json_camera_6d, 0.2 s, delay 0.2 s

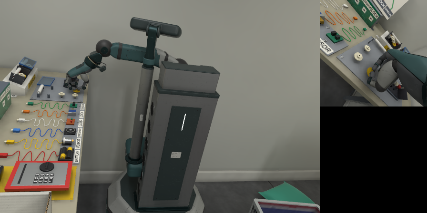R -386 -73 1208, -18 86 47, -95 -3 -31, 0, tips 17 35 106, 19 55 108, 6 44 68. Base. Camera 1290, 16 -90 -41
{"arm": {"position": [-0.386, -0.073, 1.208], "rotation": [0.254, 0.502, -0.827, -0.950, -0.029, -0.310], "gripper": 0.000, "thumb": [0.017, 0.035, 0.106], "index": [0.019, 0.055, 0.108], "middle": [0.006, 0.044, 0.068]}, "base": [0.000, 0.000, 0.000]}

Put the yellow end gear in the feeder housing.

{"arm": {"position": [-0.383, -0.097, 1.201], "rotation": [0.246, 0.501, -0.830, -0.953, -0.031, -0.302], "gripper": 0.000, "thumb": [0.018, 0.037, 0.105], "index": [0.019, 0.053, 0.106], "middle": [0.006, 0.044, 0.067]}, "base": [0.000, 0.000, 0.000]}
